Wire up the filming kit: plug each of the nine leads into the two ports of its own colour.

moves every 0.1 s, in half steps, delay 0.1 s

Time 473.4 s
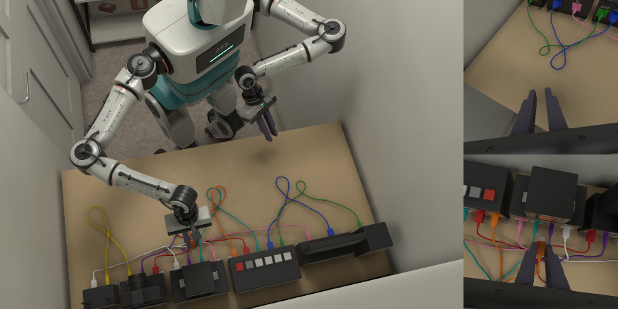C568 R488833306506596471402500478016e416775359 L555832404542582461432500427018e594761460

R505504479
hold
hold
hold
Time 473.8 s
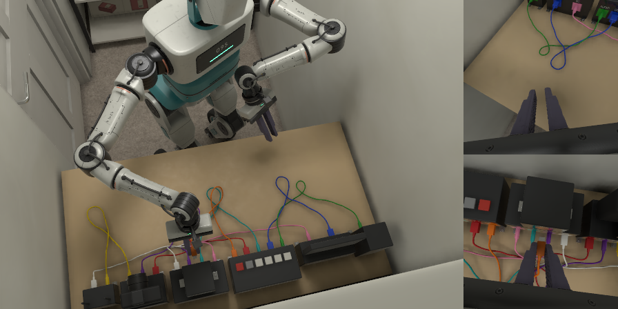C568 R488834304506595470402500479016e418775358 L555833404542582461432500427018e594761460

R500500498
R501500496
R503500492502500500500
R502502488
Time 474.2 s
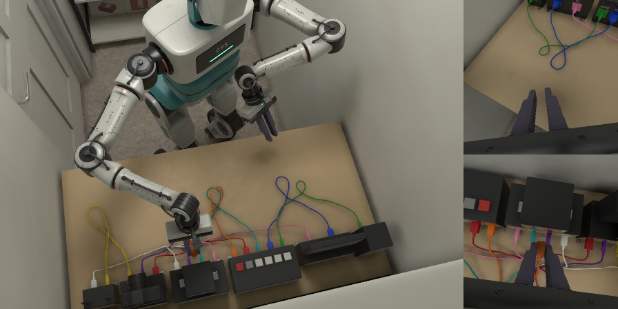C568 R489834303506596471402500479016e419775358 L555833404542582461432500427018e594761460

R502502486
R502500484
R504500483
R504500483
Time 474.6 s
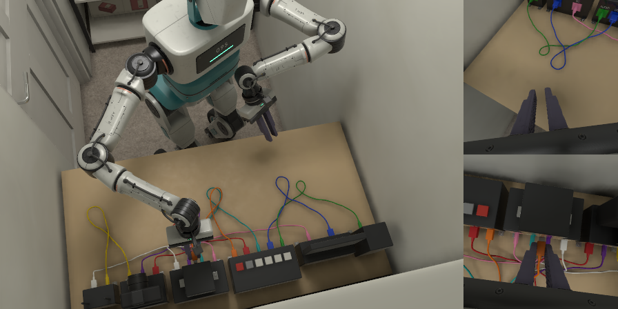C568 R489834299506596471402500479016e421775357 L555832404542582461432500427018e594761460

R502500486
R504500481
R505500477
R505500475
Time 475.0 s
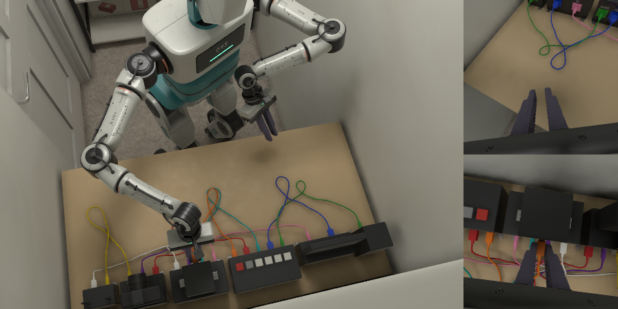C568 R490834297506596473402500478016e423776356 L555832404542582461432500427018e594761460

R503500477
R503500475
hold
hold
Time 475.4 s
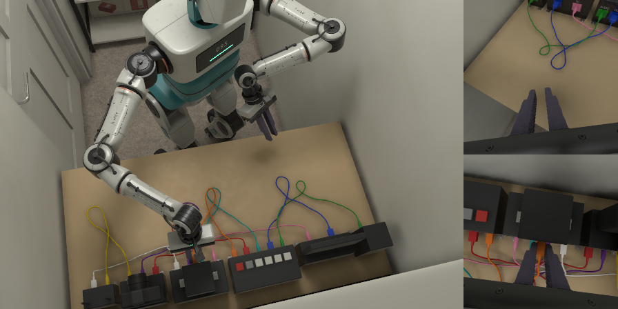C568 R490834297505596474402500479016e424776356 L555832404542582461432500427018e594761460

R502500484
R501502492
R500502498e486494504
R498502502
R499502504
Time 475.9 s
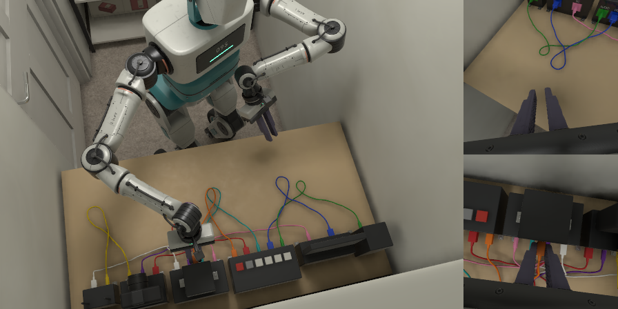C568 R490834297506596471402500479016e422775357 L555832404542582461432500427018e594761460

hold
hold
R500500500500500500500
hold
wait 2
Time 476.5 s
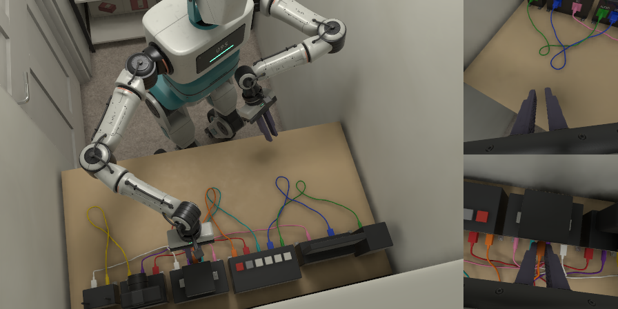C568 R490834297507595470402500479016e422775357 L555833404542582461432500427018e594761460

R500500502500500500510
R498500502500500500509
hold
R500498500
R500496500
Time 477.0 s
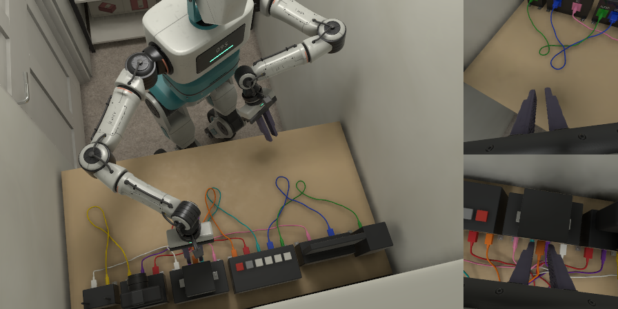C568 R490834297507595470402500479025e421775357 L555832404542582461432500427018e594761460

R499488504502500500500
R497472510
R496448517
R494434529
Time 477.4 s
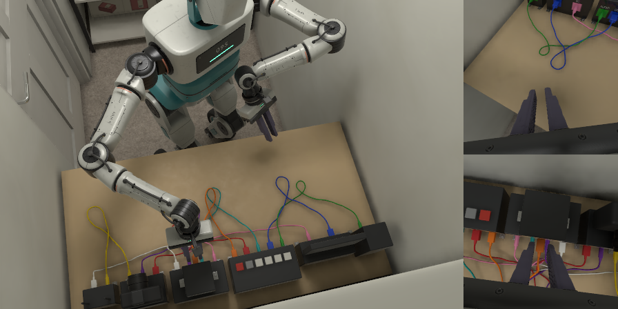C568 R489828299507595471402500479025e421773357 L555833404542582461432500427018e594761460

R490432548
R485436567502500502500
R481438583
R480438595
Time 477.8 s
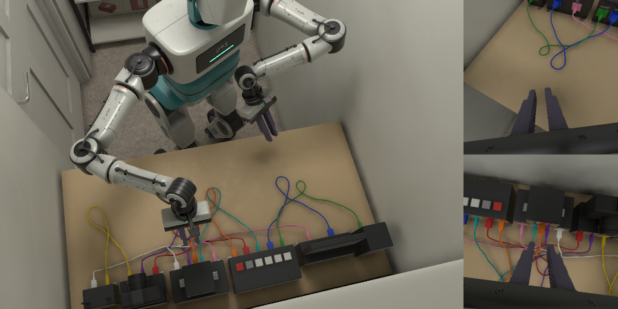C568 R486813313506596471402500479025e415770360 L555833404542582461432500427018e594761460

R479436602
R479438598
R481446585e485480510
R487458566
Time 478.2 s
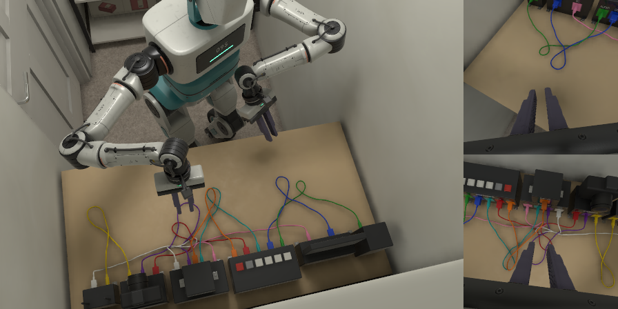C568 R481800334506595471402500479025e409767362 L555833404542582461432500427018e594761460

R491476540
R496490519
hold
hold
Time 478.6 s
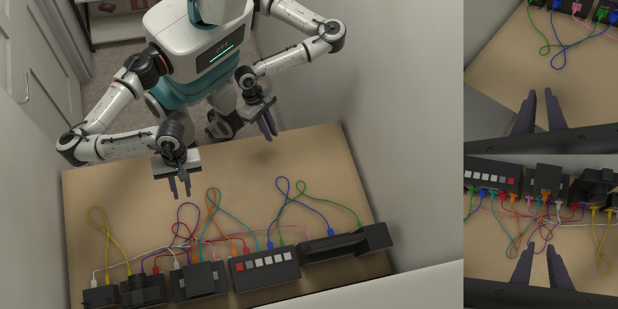C568 R480796339506596472402500479025e409765363 L555833404542582461432500427018e594761460

hold
R500500500
hold
hold
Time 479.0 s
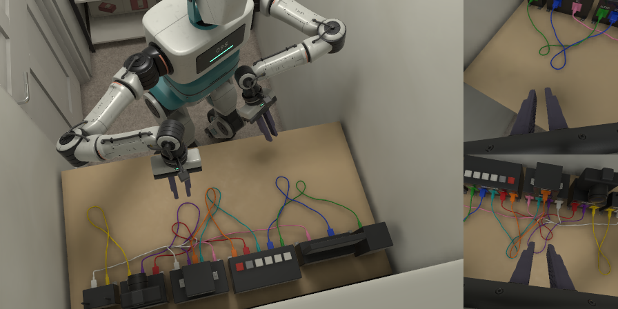C568 R480796339506596472402500479025e409765363 L555832404542582461432500427018e594761460

hold
hold
hold
hold
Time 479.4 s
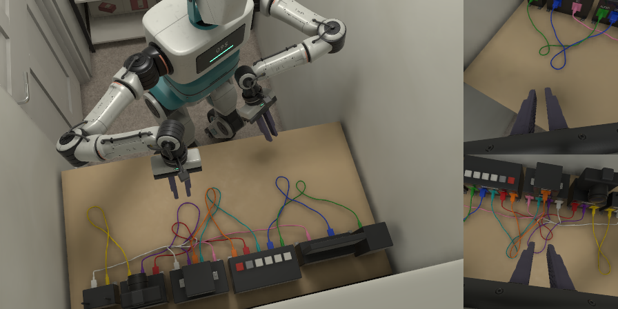C568 R480796339506596472402500479025e409765363 L555833404542582461432500427018e594761460

done
